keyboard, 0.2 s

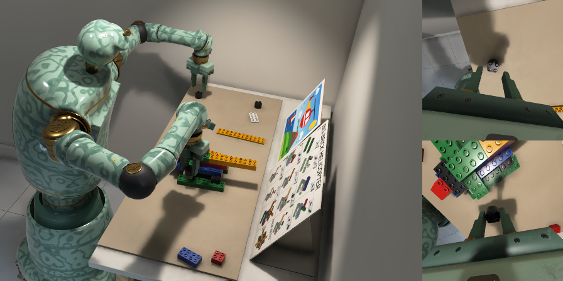R 0 964 1121, 1 100 0, 86 -1 -51, 30. L 20 1016 1733, 0 100 0, 81 0 -59, 43. Base. Camera 1084, 4 60 80, 100 -7 0

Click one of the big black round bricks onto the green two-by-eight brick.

R> d5 r3 w32 q13 j1 x10
